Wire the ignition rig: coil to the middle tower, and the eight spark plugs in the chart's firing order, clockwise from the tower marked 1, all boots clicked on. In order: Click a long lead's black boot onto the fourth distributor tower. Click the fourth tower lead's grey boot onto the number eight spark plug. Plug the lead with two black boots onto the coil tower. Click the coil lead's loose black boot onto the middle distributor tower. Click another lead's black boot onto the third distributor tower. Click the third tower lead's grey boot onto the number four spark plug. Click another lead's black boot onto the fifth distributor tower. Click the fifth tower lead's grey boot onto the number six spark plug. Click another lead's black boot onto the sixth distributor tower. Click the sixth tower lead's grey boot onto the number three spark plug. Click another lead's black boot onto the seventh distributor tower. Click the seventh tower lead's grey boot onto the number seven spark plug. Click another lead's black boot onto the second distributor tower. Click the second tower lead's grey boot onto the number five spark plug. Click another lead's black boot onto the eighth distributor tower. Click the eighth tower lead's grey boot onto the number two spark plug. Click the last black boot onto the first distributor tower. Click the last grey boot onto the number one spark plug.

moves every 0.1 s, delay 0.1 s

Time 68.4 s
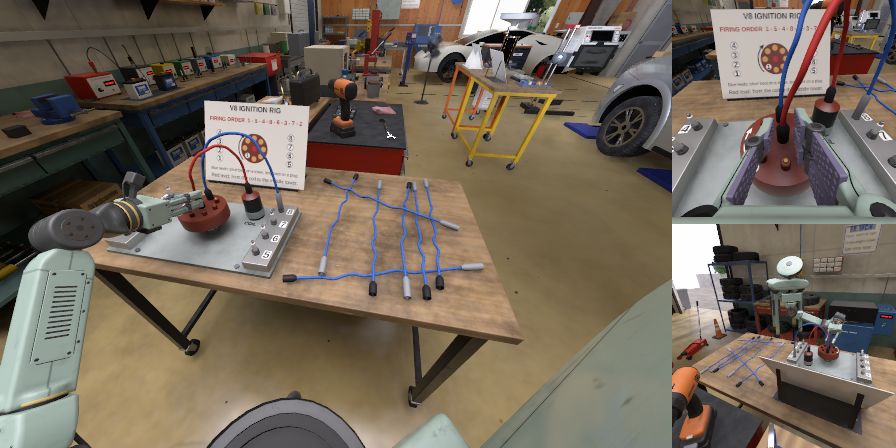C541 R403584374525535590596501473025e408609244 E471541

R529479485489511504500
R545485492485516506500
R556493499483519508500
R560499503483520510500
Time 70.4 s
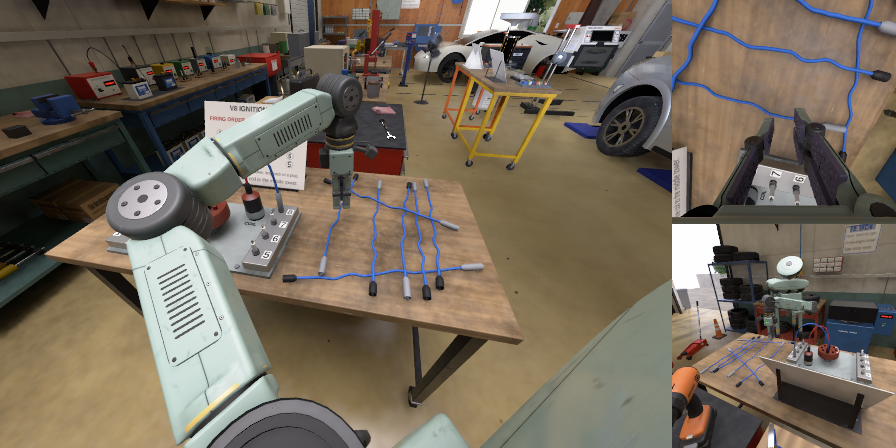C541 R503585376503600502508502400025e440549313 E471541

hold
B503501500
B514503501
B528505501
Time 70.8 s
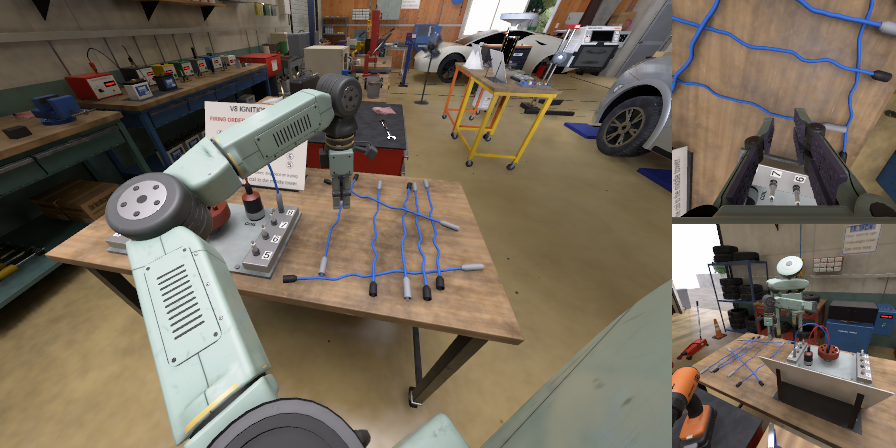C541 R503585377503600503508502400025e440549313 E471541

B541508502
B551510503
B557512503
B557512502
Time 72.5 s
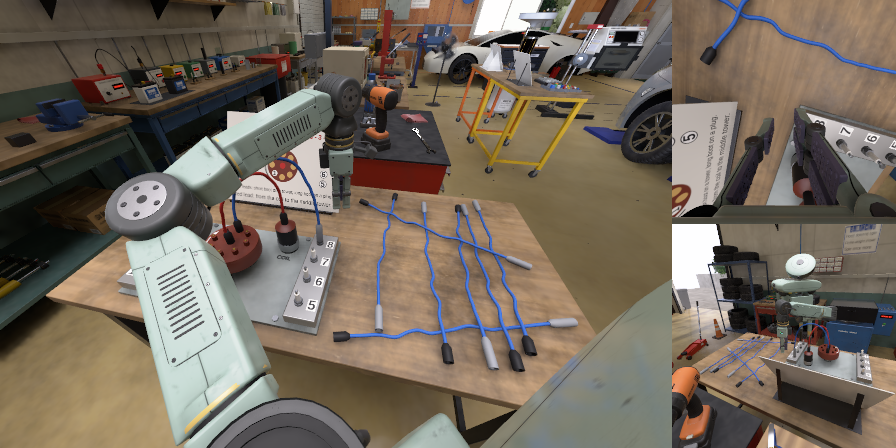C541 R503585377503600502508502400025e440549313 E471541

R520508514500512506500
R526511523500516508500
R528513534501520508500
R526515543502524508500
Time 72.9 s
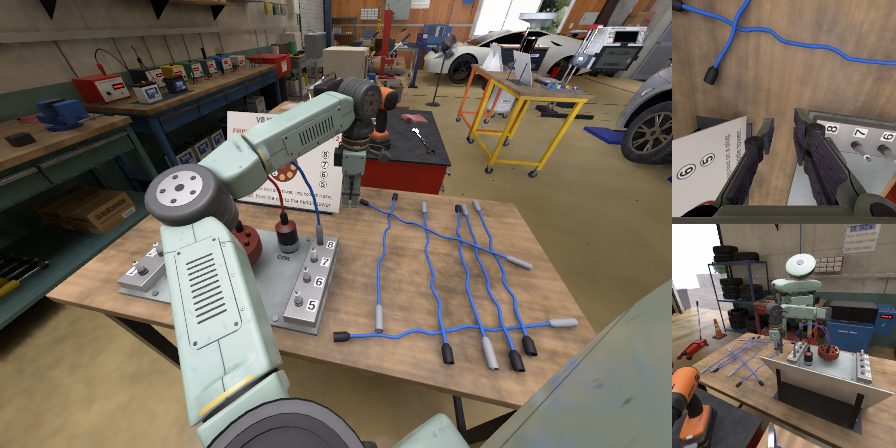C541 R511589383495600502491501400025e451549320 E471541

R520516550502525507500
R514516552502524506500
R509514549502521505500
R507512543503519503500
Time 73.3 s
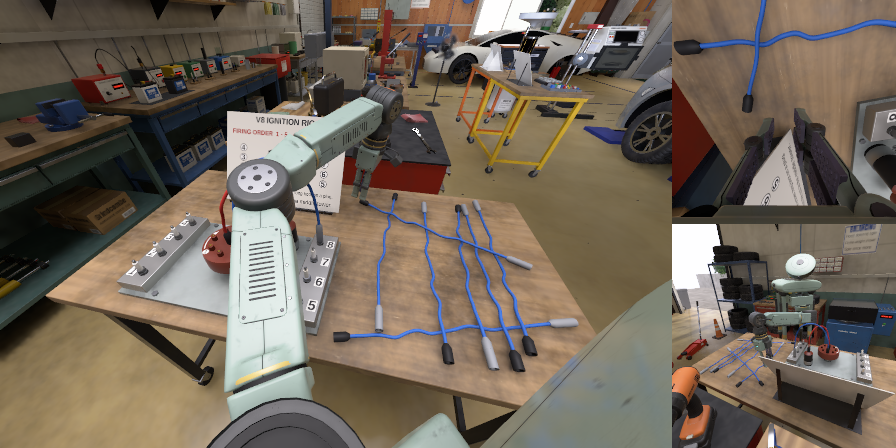C541 R520595403486599506456499410025e474552330 E471541

R505508531503514502500
R503505520503508502500
R501503510502504501500
hold
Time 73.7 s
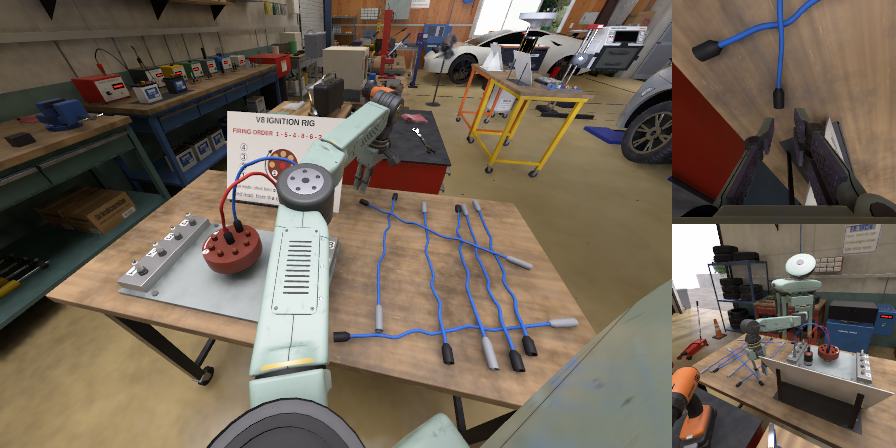C541 R522599417484598511439499421025e489556333 E471541

hold
hold
hold
R504505498500499500508
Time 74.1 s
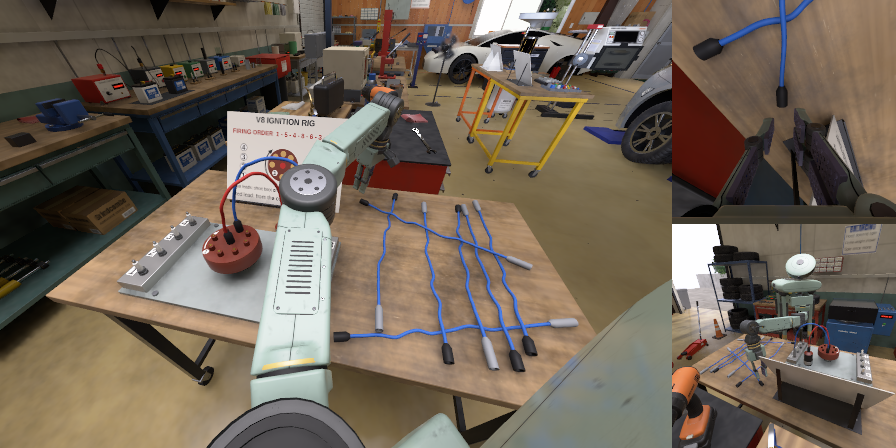C541 R522599418484598512438500422025e489556333 E471541

R508512495
R512521492500499500500
R512526491
R509526494
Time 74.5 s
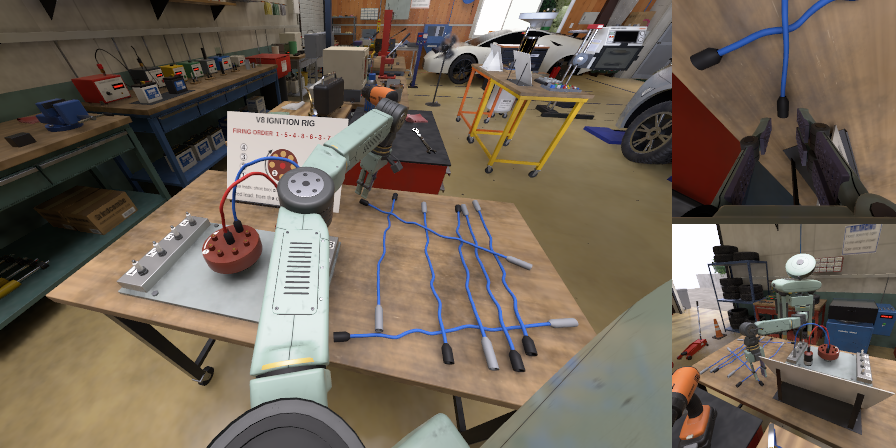C541 R526604416484598512439500421033e487558333 E471541

R504522497
R501515499
R500508500
R500503500
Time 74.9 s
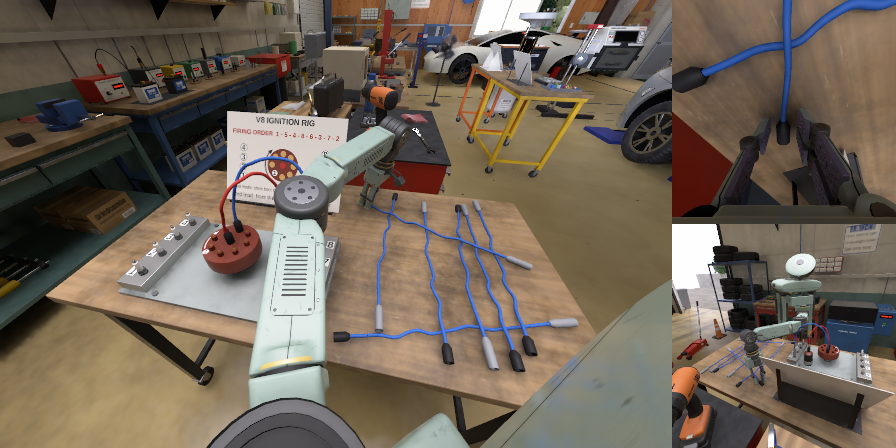C541 R528614414484598512439500421033e485562334 E471541

hold
hold
R500500500500499500467
hold
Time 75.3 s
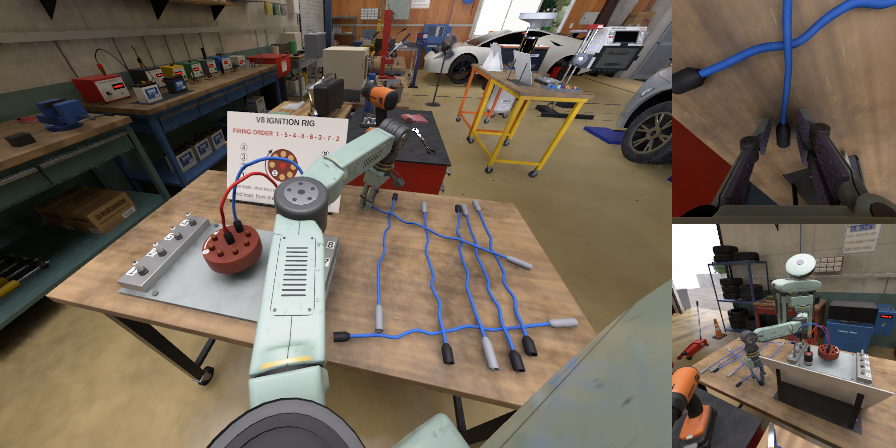C541 R528615414484598512439500421032e485562334 E471541

hold
hold
R500500500
hold
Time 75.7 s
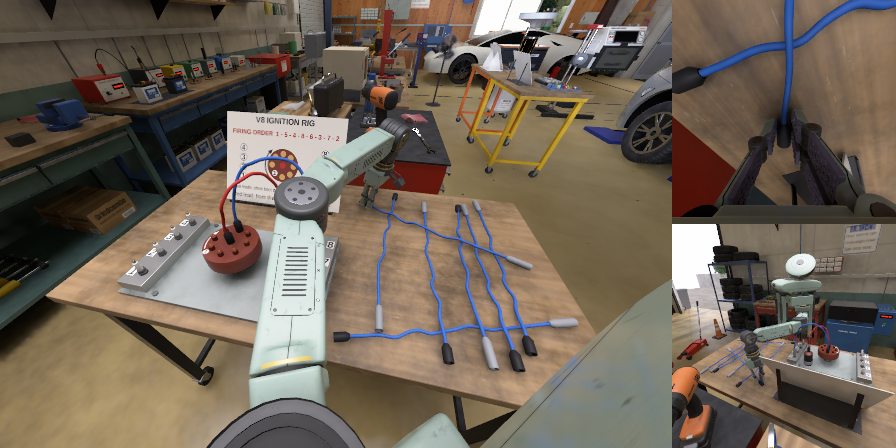C541 R528615414484598512439500420018e485562334 E471541

hold
hold
R501497500
R501492499
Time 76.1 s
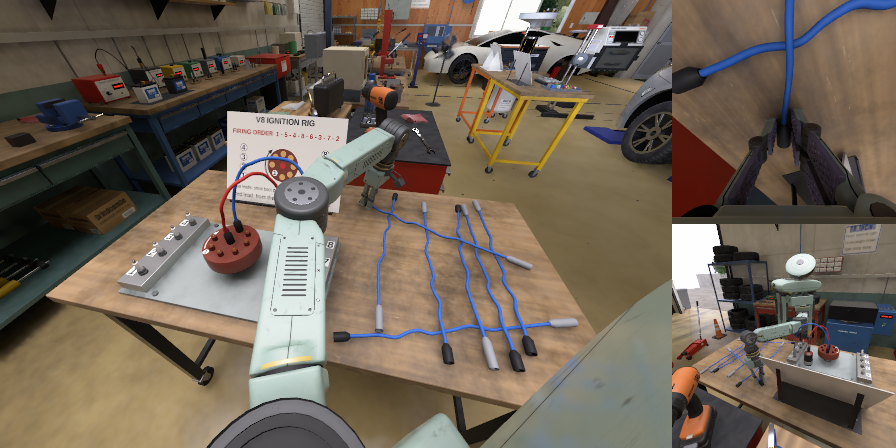C541 R528614414484598512439500420018e485562334 E471541

R502484498
R504477497
R505476497
R504481497
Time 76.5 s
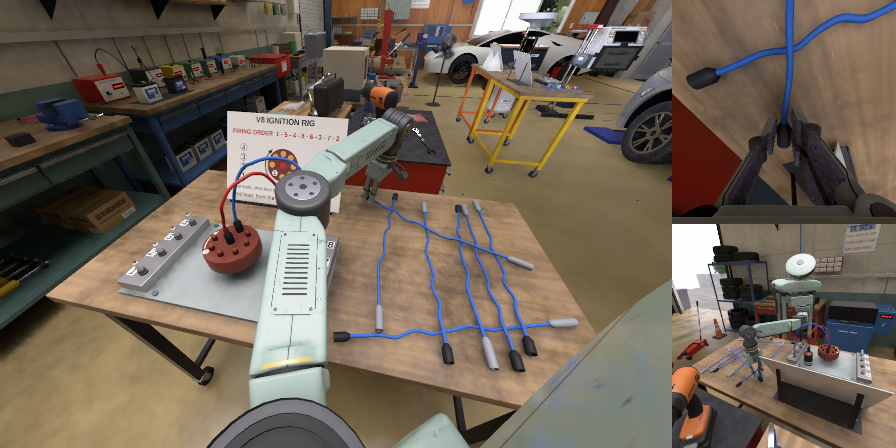C541 R530606413484598512440500420018e487558333 E471541

R502489498
hold
hold
hold
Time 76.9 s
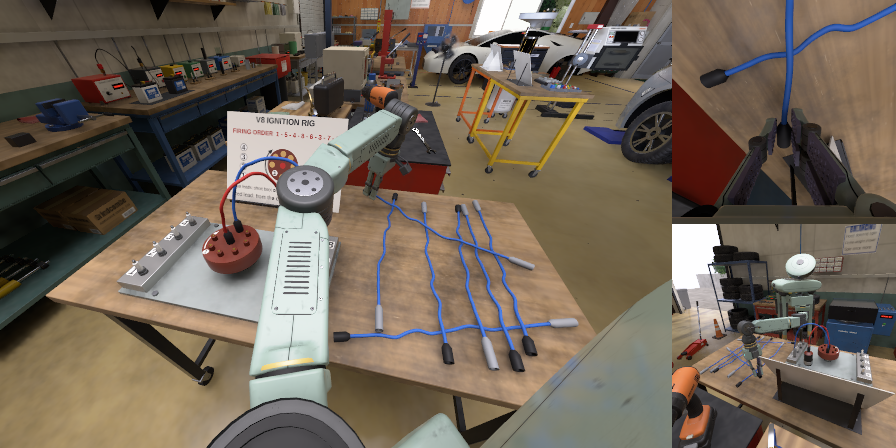C541 R530603413484598512439500420018e487557333 E471541

hold
R504495496499499498500
R510488491497498495500
R517479483494496492500
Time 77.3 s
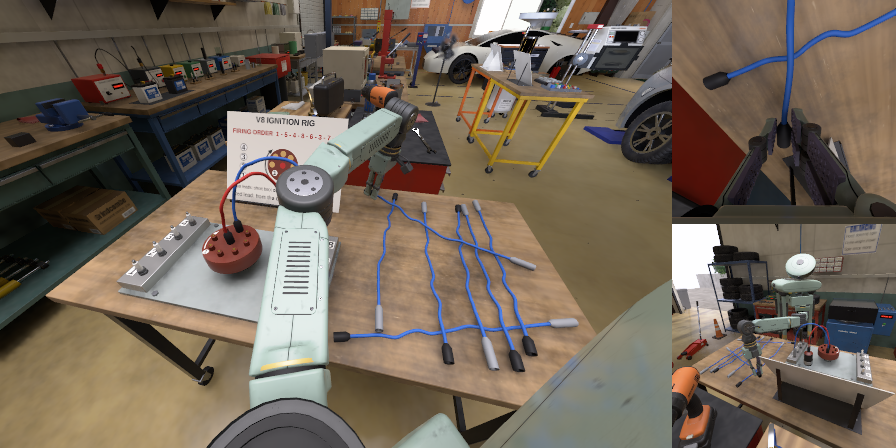C541 R532601411486598511440500420018e487556333 E471541

R525472476492494489500
R530466471491493486500
R534461468490492483500
R535459467490491482500
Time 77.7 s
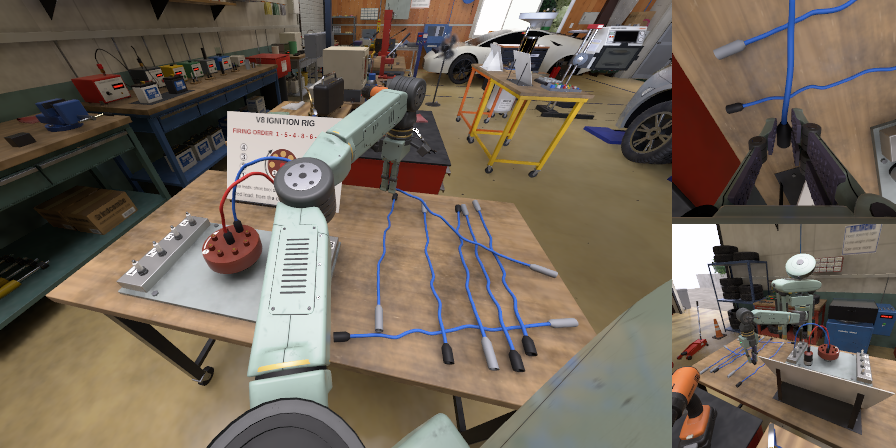C541 R543588401504600499448501415018e488553332 E471541

R535459466490491482500
R533460466490492482500
R533458465491492480500
R532458465492491480500
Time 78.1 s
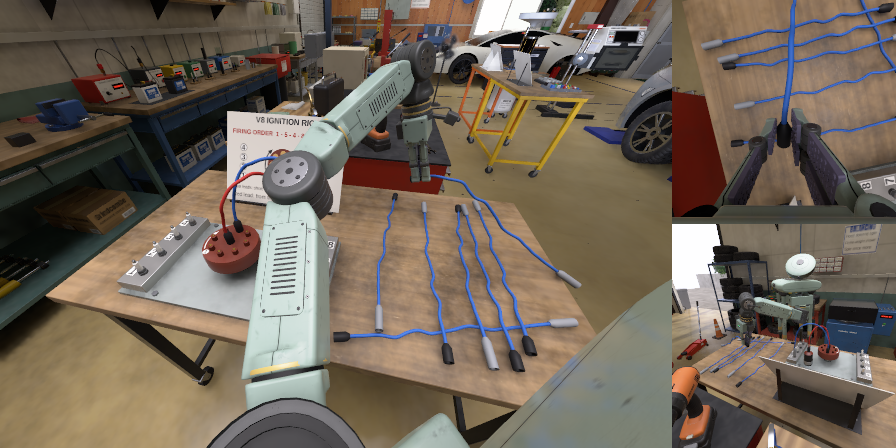C541 R559570386532594488460502408018e486549331 E471541

R529457466493490480500
R525456465494490479500
R520454463496490479500
R510453462497490479500
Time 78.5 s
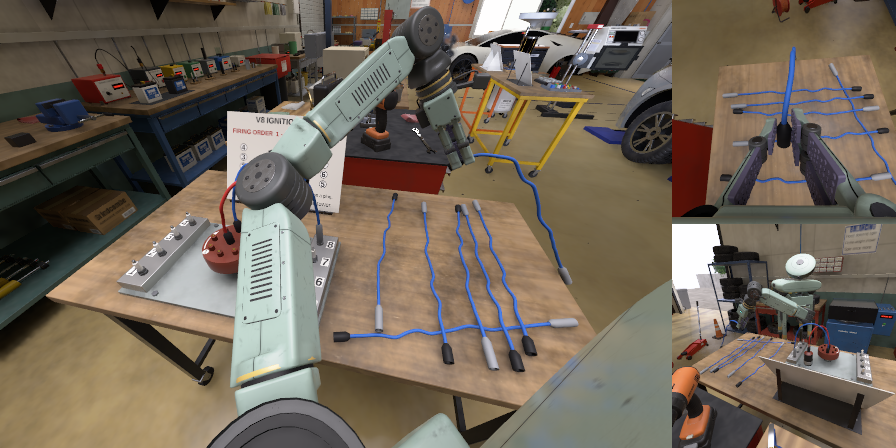C541 R571551370560579488475504403018e476549329 E471541

R497456463499489479500
R481462467501489481500e450514486
R467469471502490484500e449516482
R454477475503490488500e446517476
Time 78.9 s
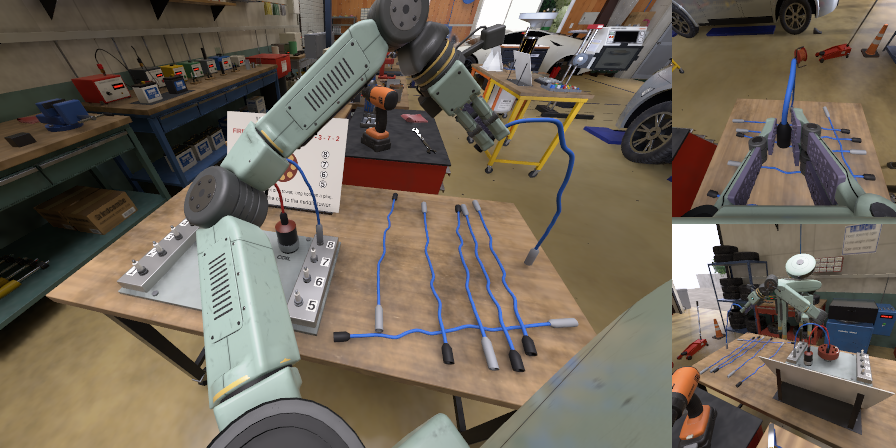C541 R567533355580560500494509401018e457552324 E471541

R446486480503491491500
R443493484503492494500
R441497487504492496500
R439500489504492497500
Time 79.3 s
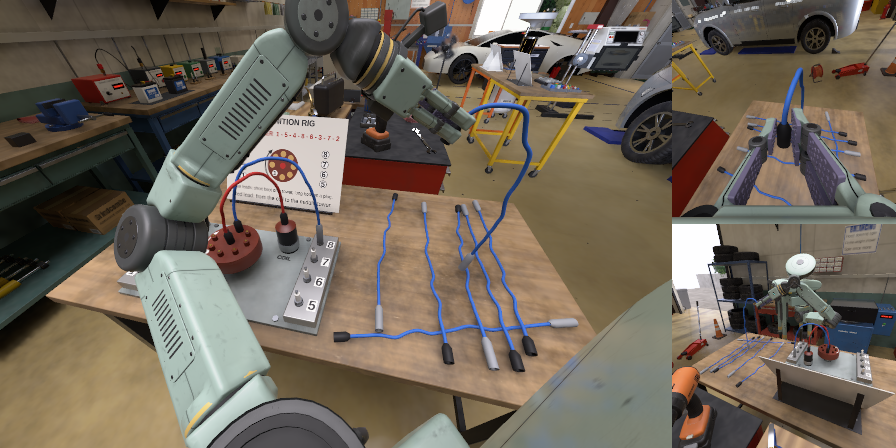C541 R543527346586549516509515402018e435560312 E471541

R439503491503493498500
R439505493503493499500
R439506494503493499500
R439507494503493499500
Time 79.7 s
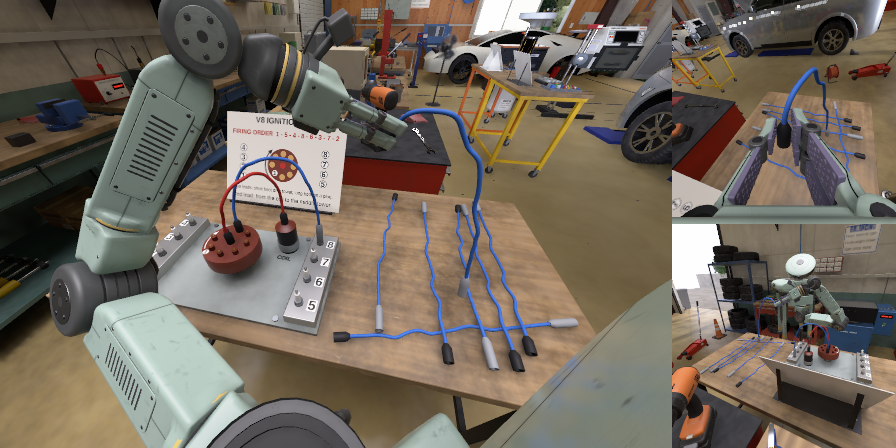C541 R517529342585545528521520404018e418571296 E471541

R438509494503493499500
R437510495502492500500
R438511496502492500500
R438513497502491499500e491527469
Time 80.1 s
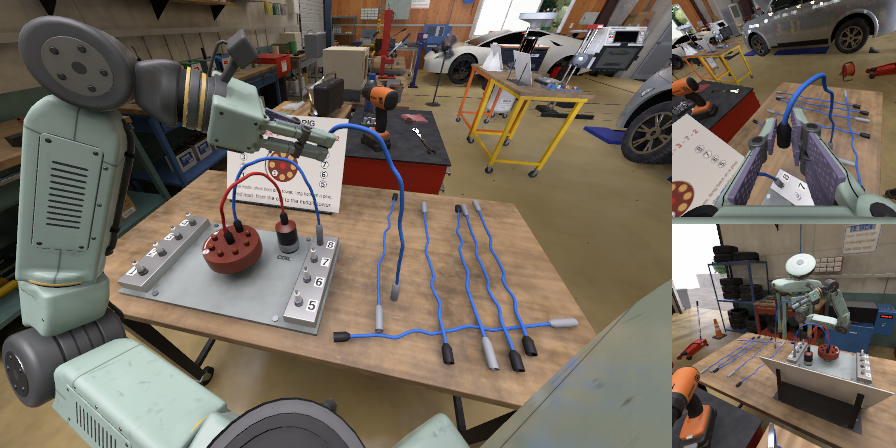C541 R489532339581542540533524408018e410582280 E471541

R440515497501491499500e494526472
R439517498500491499500
R440519499500490499500
R442522501500489498500
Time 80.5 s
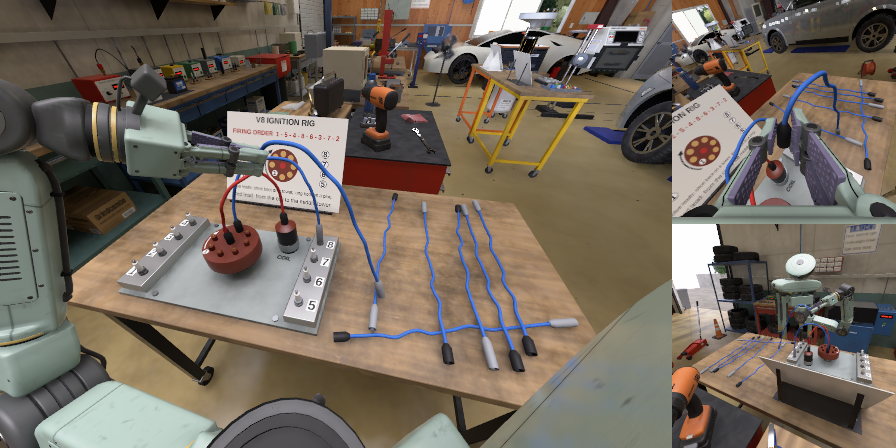C541 R463539337576540551545524414018e407594267 E471541

R444525503499488496500
R447530506498486494500
R451535509497484492500
R462538516498483488500
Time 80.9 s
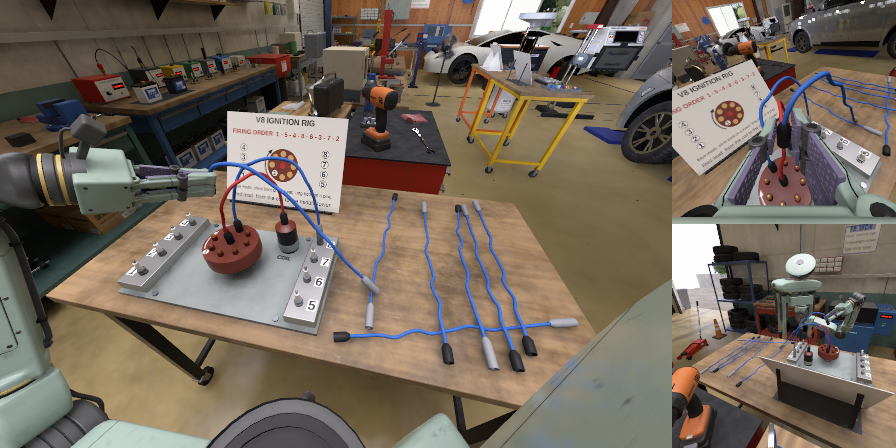C541 R439551339568535565562519424018e408606256 E471541

R472541523500481486500
R486540526501483486500
R497537524503486487500
R503532518503490491500
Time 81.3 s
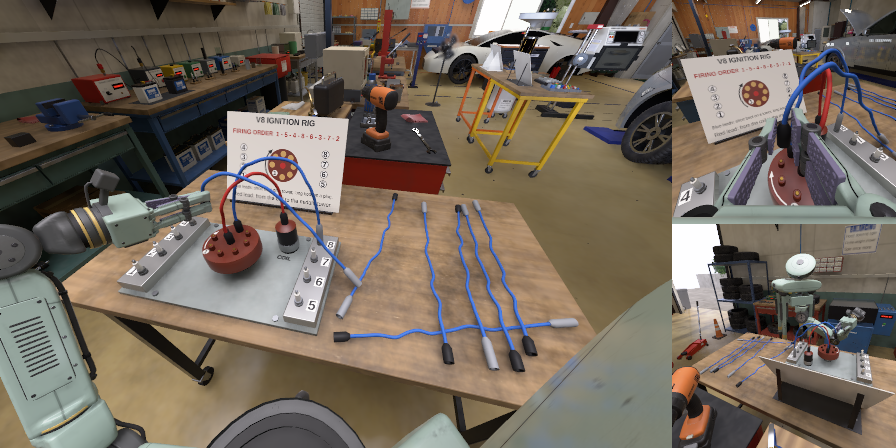C541 R429569349556522580582504442018e416625250 E471541

R504526510502495495500
R502517504
R501510501
R500505500
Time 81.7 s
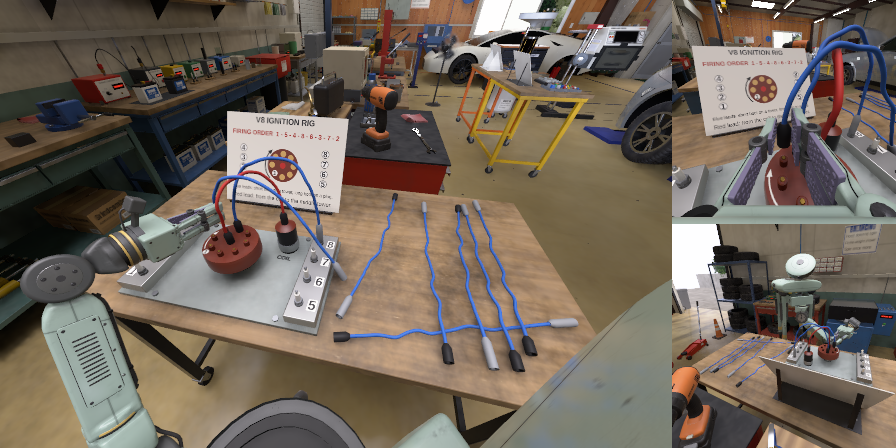C541 R430579353551516585586500448018e426638249 E471541

R500502500
hold
hold
hold
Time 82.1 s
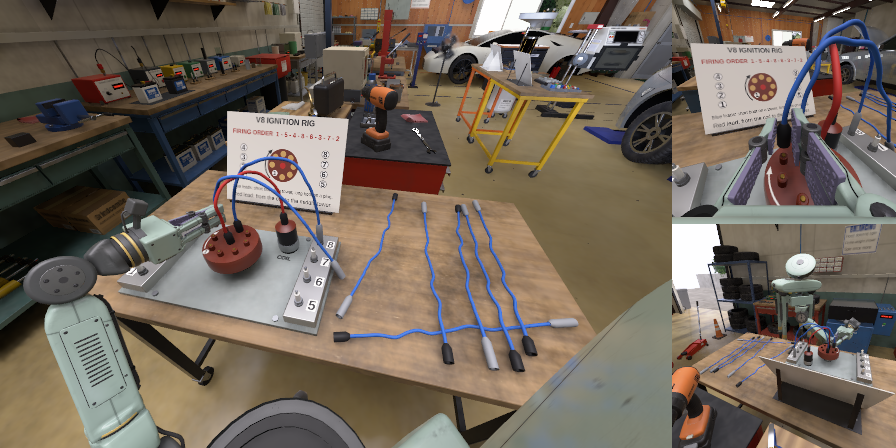C541 R430579353551516584586500448018e426639249 E471541

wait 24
R500503500
R500507500500499499500
R500510500
R500511500
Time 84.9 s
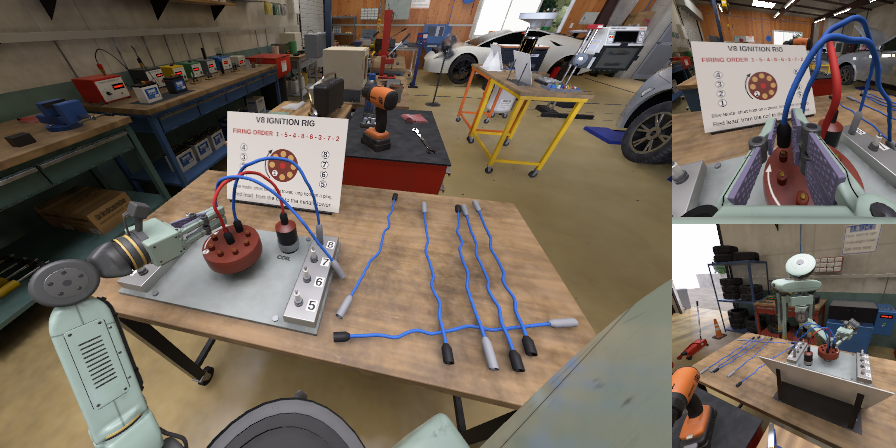C541 R430581353551515585586499449018e428640249 E471541

R500510500499500500500
R500509500
R500509500499500500500
R500509501499500501500
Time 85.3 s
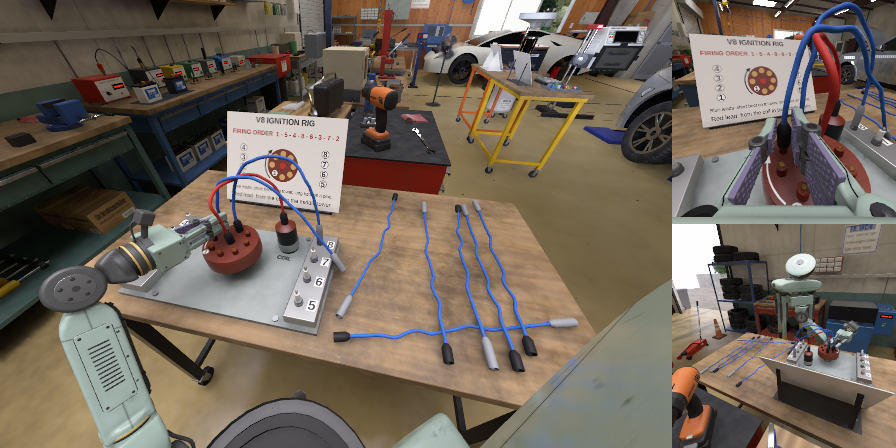C541 R430586353551516585586499449018e430642248 E471541

R500510501
R500511501
R500511501498500500500
R500511501
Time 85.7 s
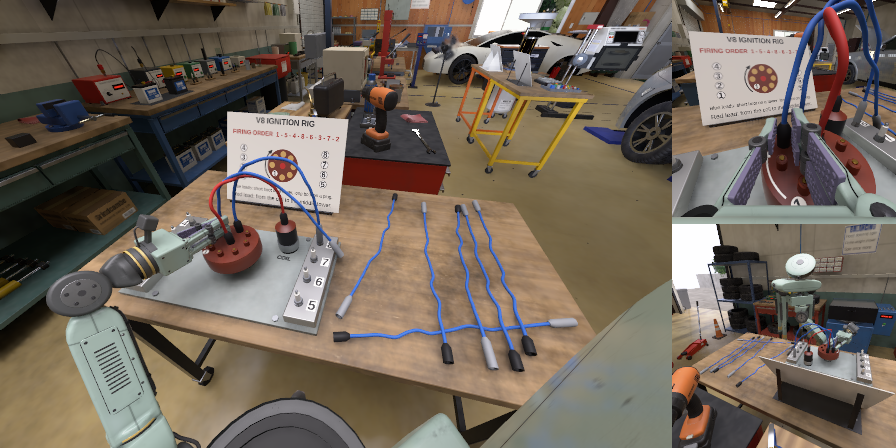C541 R429588353550516585586499449018e432644248 E471541

R501509501
R501508501
R501506501
R500503501498501501500
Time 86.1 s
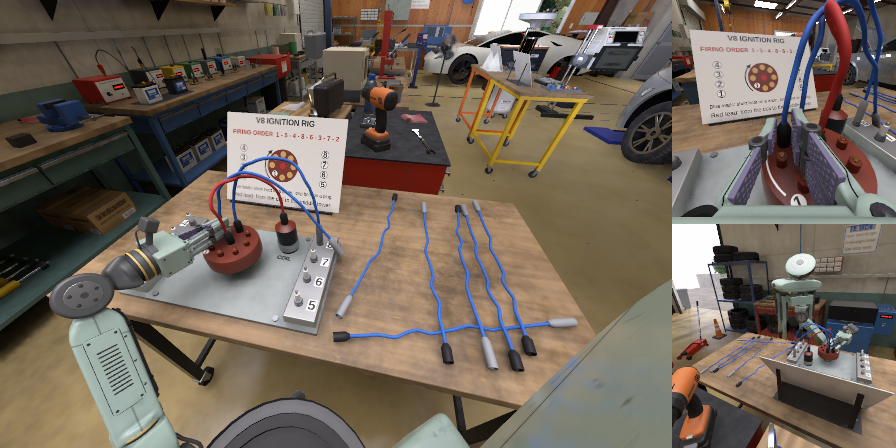C541 R429589353550515585586499450018e433645248 E471541

R500500501
R500498500500501500500
R500497500
hold
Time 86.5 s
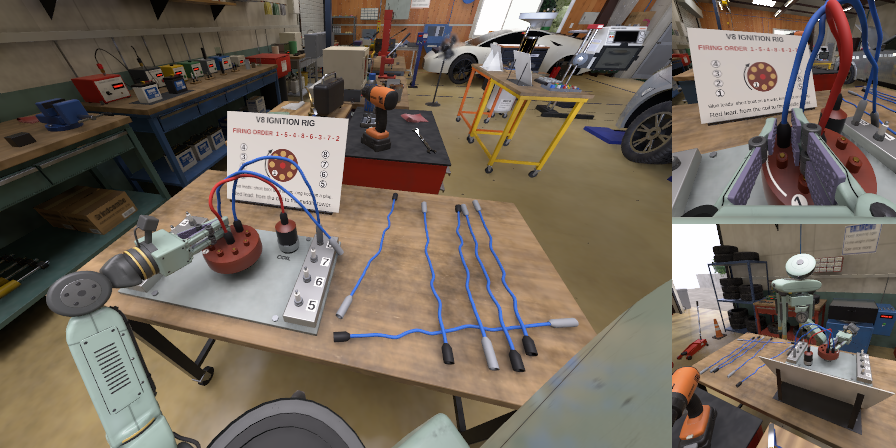C541 R430589352551516585586498449018e432644248 E471541

hold
R500500500500500500500
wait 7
R500500500500500500510
R500500500500500500507
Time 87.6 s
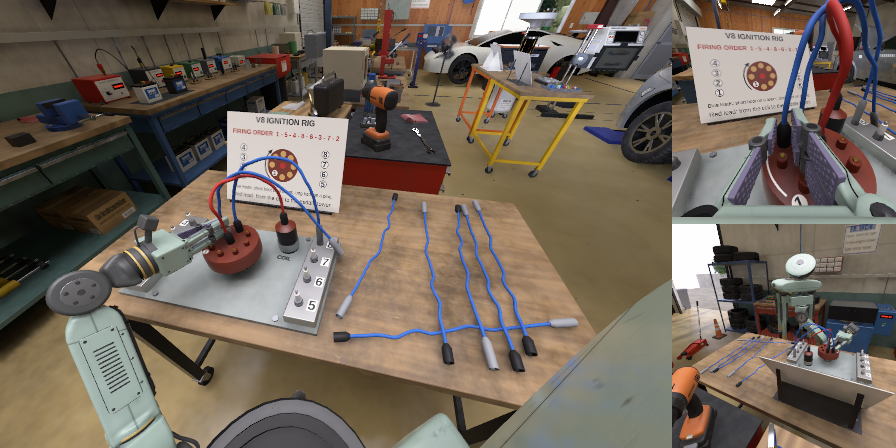C541 R430589353551517584586498449018e432644248 E471541

hold
hold
R500500499
R499497497
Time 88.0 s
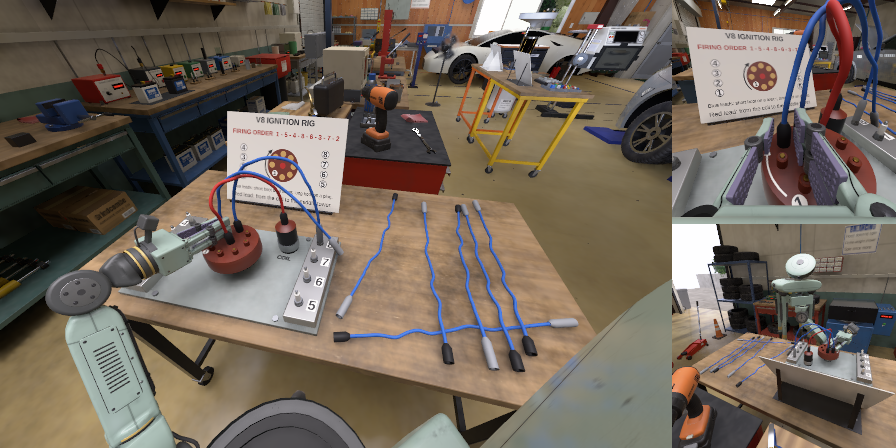C541 R430589353551517584586498449025e432644248 E471541

R497493493501500500500
R493487487500500500500
R491480482497499501500
R495472476492497503500
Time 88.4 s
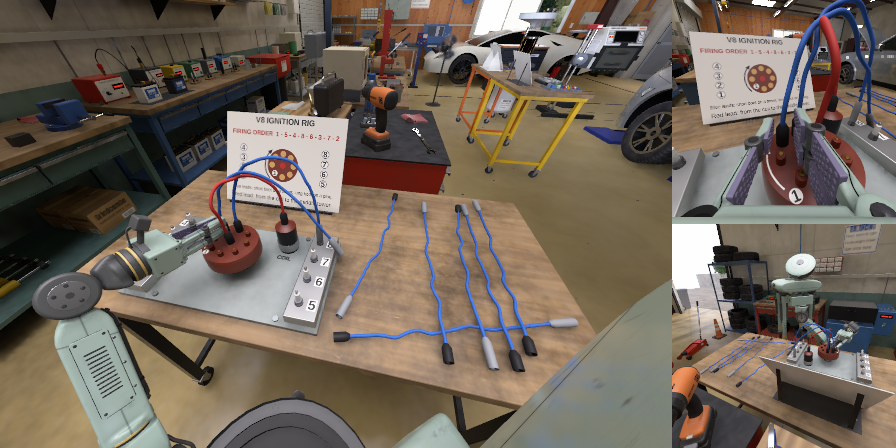C541 R428586349551516584586498449025e430643247 E471541

R503469472486494505500
R518470472479489507500
R532477476475484507500
R545486483475479505500
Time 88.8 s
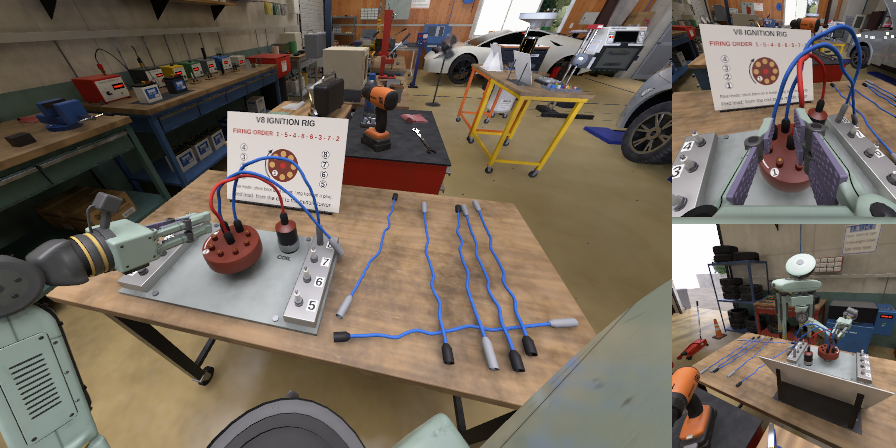C541 R432572337537542583592494461025e413620239 E471541

R555494490476476503500
R559500498478476499500
R560504504480476496500
R562506508481475494500e499410556
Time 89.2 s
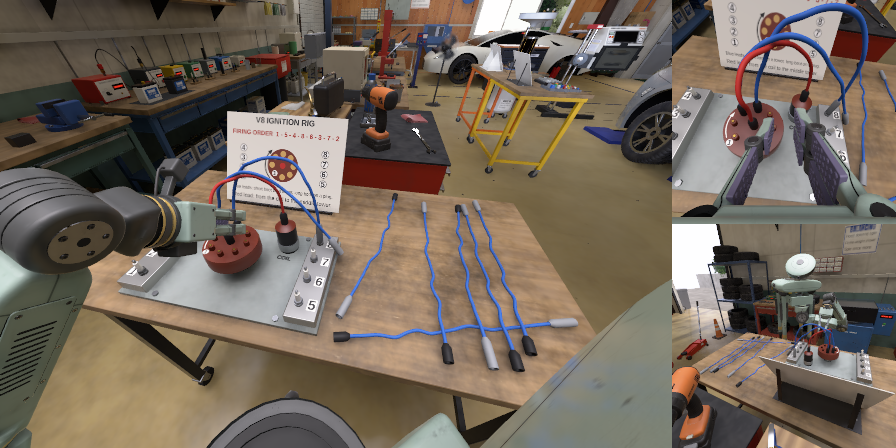C541 R453569333511568573599490494025e404592241 E471541

R559508512483475492500
R559511516486473490500
R558515518489472489500
R554519520493470490500e539453558
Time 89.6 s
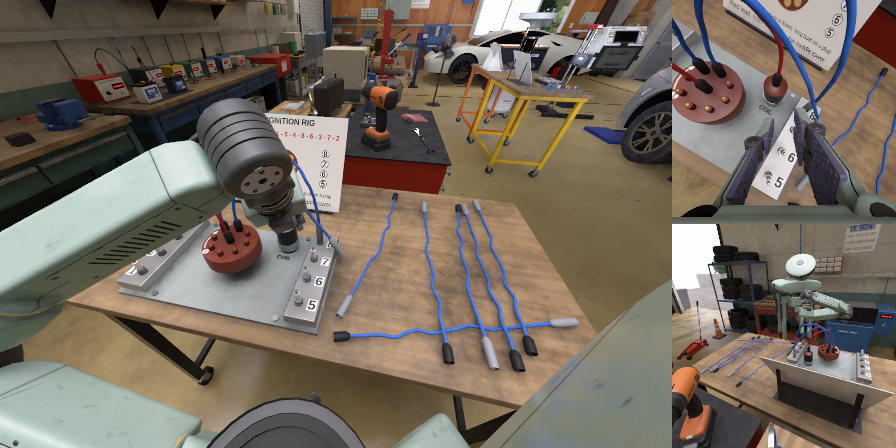C541 R480573339494584553591484537025e408554268 E471541

R548523521497468492500e544460554
R541527520501466496500e548476557
R534530518503465500500e552488557
R526530516504468503500e552490547
